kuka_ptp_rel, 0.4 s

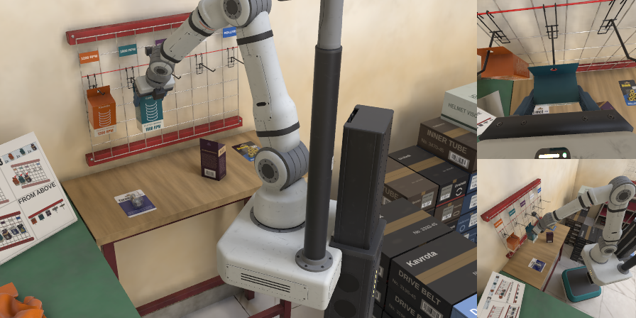R joints 18 12 118 -45 17 -122, 583 -217 312, 51 -38 -77, -59 -81 0, 74. Torso joints 579. Camera -337 1201 1018, 35 -80 -48, -92 -39 -1

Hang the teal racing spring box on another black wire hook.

PTP_REL {A1 0.60, A2 3.30, A3 -2.34, A4 -3.58, A5 -0.89, A6 2.93}
GRIP(64.8)
